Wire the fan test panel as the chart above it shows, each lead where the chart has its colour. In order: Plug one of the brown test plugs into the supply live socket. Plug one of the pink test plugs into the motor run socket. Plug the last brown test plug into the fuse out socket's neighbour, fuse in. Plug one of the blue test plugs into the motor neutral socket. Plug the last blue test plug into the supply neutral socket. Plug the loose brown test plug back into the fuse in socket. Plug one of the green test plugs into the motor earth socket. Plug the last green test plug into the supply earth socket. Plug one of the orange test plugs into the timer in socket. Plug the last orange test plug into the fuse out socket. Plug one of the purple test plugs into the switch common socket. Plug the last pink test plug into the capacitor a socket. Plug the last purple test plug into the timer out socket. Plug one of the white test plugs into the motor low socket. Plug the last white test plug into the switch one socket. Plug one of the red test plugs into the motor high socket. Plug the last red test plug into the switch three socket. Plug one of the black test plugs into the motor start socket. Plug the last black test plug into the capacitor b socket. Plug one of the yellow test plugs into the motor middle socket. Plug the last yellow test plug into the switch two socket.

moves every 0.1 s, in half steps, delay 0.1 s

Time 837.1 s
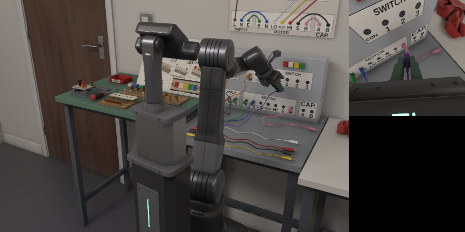C522 R613619628558571540556500417012e529559531

R490466551500462500500
R495478549500464500500
R502496540502468501500
R507508532502472501500
R508512521500480500500
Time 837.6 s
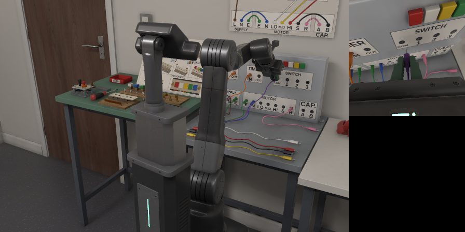C522 R612614642542571557580500440012e533561536

R505508510500488500500
hold
hold
hold
R502500501500498500500
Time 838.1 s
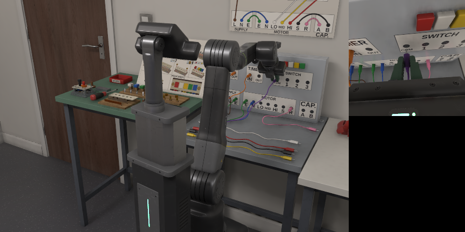C522 R613616644537571560585500447012e534562537

R503500503
R505498506
R506496508
R507498511
R507498511
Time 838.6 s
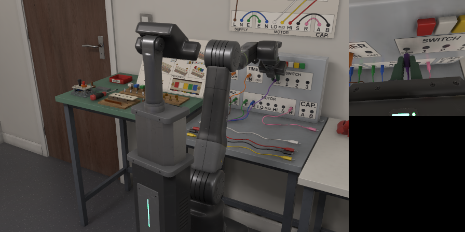C522 R614616646537571560585500447012e535562539

R508500515
R511500518
R511500518
R512500521
hold
